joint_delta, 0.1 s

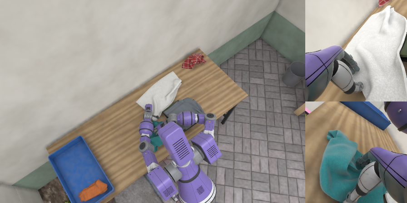R joints 66 49 -61 111 69 -54 -21, 429 -91 28, 0 0 -100, 33 94 0, 95, tips 15 -8 124, 21 102 125, 4 102 125, -12 102 122. L joints 86 -8 -69 36 44 -34 12, 659 -134 18, 13 -9 -99, -81 57 -15, 29, tips 14 -25 124, 21 -69 126, 4 -69 126, -12 -70 121. Torso joints 426. Base. Camera -87 275 1983, 37 -22 -90, -59 -80 -5

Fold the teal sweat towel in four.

R500498499494501501496499t500500500i500500500m501500500r500500500 L491496499482502516492515t502515502i500500500m500499499r500500500 B500500500
